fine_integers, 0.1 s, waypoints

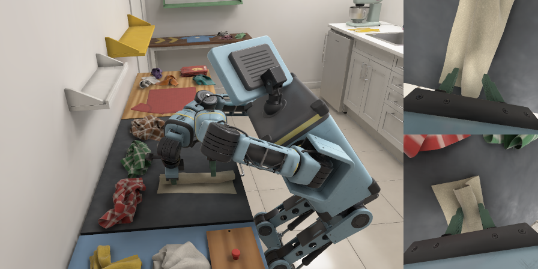R 548 11 838, 0 -44 -90, -2 -90 44, 35. L 389 4 858, 0 7 -100, 0 -100 -7, 55. Base. Camera 476 1108 1600, -4 -88 -46, -100 7 -4
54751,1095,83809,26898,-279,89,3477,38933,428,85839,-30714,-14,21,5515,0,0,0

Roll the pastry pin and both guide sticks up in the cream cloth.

54753,1047,83795,27017,-259,88,3042,39036,524,85339,-30786,-62,-30,5515,0,-83,0
